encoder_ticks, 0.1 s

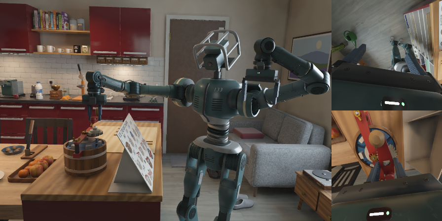R joints 92 38 -70 48 -104 107 147, 595 -378 271, 0 0 -100, -66 75 0, 37. L joints 155 67 -117 108 -56 115 -137, 323 339 424, 0 0 -100, 0 -100 0, 110. Torso joints 480. Base. Camera 1314 646 564, -77 -61 -20, -62 78 3
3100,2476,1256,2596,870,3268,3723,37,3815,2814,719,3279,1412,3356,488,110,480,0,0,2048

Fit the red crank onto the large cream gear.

3094,2469,1253,2589,864,3259,3734,24,3815,2815,719,3279,1412,3356,487,110,480,0,0,2048
